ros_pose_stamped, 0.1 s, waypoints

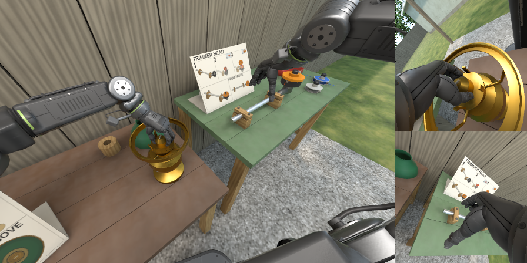R 469 -330 1061, 0 0 -100, 100 0 0, 81, tips 13 -10 103, 18 89 104, 3 90 105, -11 90 102, -24 88 86. L 489 -1 906, 0 0 -100, 47 88 0, 31, tips 19 -16 104, 20 -61 105, 4 -59 105, -8 -36 47, -18 -35 43. Base. Camera 131 -25 1286, 68 -20 -70, -28 -96 0
right_pose: {position: {x: 0.4686, y: -0.3299, z: 1.0608}, orientation: {x: -0.707, y: -0.707, z: 0.000, w: 0.001}}
right_gripper: {position: 0.0806}
right_thumb: {thumb_x: 0.0125, thumb_y: -0.0104, thumb_z: 0.1033}
right_index: {index_x: 0.0177, index_y: 0.0890, index_z: 0.1043}
right_middle: {middle_x: 0.0033, middle_y: 0.0896, middle_z: 0.1053}
right_ring: {ring_x: -0.0105, ring_y: 0.0899, ring_z: 0.1022}
right_little: {little_x: -0.0237, little_y: 0.0878, little_z: 0.0858}
left_pose: {position: {x: 0.4887, y: -0.0010, z: 0.9057}, orientation: {x: 0.244, y: 0.970, z: -0.002, w: 0.001}}
left_gripper: {position: 0.0310}
left_thumb: {thumb_x: 0.0186, thumb_y: -0.0163, thumb_z: 0.1042}
left_index: {index_x: 0.0198, index_y: -0.0607, index_z: 0.1049}
left_middle: {middle_x: 0.0039, middle_y: -0.0591, middle_z: 0.1048}
left_ring: {ring_x: -0.0084, ring_y: -0.0361, ring_z: 0.0470}
left_little: {little_x: -0.0183, little_y: -0.0352, little_z: 0.0428}
base: {forward: 0.0000, left: 0.0000, turn_left: 0.000}

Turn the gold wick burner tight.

right_pose: {position: {x: 0.4687, y: -0.3293, z: 1.0610}, orientation: {x: -0.707, y: -0.707, z: 0.000, w: 0.001}}
left_pose: {position: {x: 0.4891, y: -0.0013, z: 0.9066}, orientation: {x: 0.241, y: 0.971, z: -0.002, w: 0.000}}
left_gripper: {position: 0.0169}
left_thumb: {thumb_x: 0.0132, thumb_y: -0.0454, thumb_z: 0.0952}
left_index: {index_x: 0.0180, index_y: -0.0458, index_z: 0.1019}
left_middle: {middle_x: 0.0044, middle_y: -0.0463, middle_z: 0.1007}
left_ring: {ring_x: -0.0084, ring_y: -0.0366, ring_z: 0.0463}
left_little: {little_x: -0.0178, little_y: -0.0345, little_z: 0.0433}
base: {forward: -0.0001, left: 0.0000, turn_left: 0.000}
